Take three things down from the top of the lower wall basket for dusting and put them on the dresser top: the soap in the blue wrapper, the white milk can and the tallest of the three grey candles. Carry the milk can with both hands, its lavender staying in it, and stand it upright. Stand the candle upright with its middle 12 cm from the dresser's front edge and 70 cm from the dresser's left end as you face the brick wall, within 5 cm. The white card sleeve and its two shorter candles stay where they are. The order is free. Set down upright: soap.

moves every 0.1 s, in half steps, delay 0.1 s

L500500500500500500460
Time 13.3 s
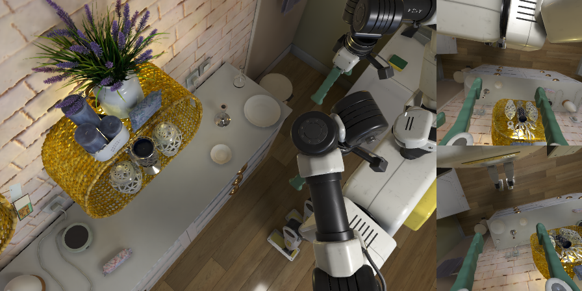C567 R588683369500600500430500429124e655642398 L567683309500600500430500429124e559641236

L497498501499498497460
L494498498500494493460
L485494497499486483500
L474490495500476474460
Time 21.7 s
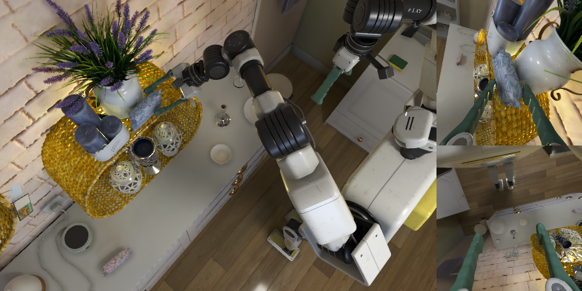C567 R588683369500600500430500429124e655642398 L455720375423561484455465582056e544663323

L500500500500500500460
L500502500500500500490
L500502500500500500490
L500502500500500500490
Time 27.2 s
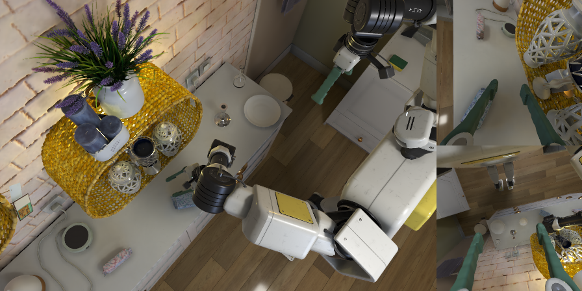C567 R588683369500600500430500429124e655641398 L465828333432572489458474587062e506713301

L534560484494522453531e475540395
L537562483494522453500e482546410
L535556487495522456500e490548427
L534556484494522458500e496548447
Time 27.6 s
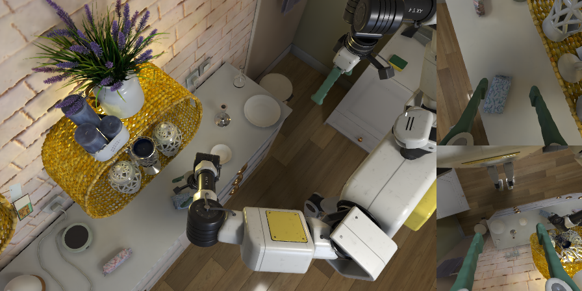C567 R588683368500600500430500429124e655641398 L472841329459591494467491594100e500722280

L525540490497518467500
L519530493498510477500
L510516495499506487500
hold
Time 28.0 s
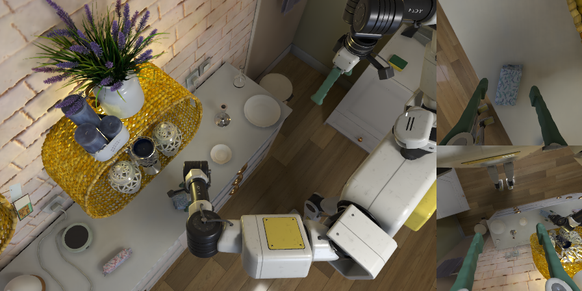C567 R587683368500600500430500429124e655641398 L477849327479598495476500597100e500729273

hold
hold
R497506501495502497460 L498512499500500500491
R494512501488506492460 L494526498
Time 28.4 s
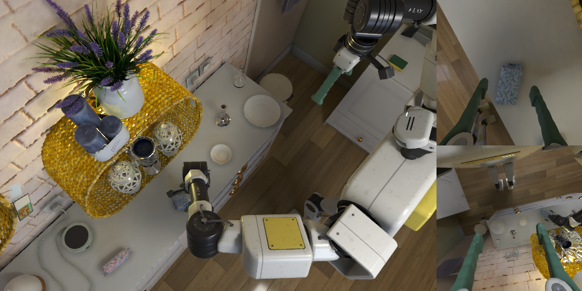C567 R588683368501600499429500429124e655642399 L477850327480598496477500597100e500730273

R493520503477512488460 L489548498500502500500
R494526501466518483460 L486560500500504500500
R493536503454524475460 L488560500
R493544503448528471466 L490546501
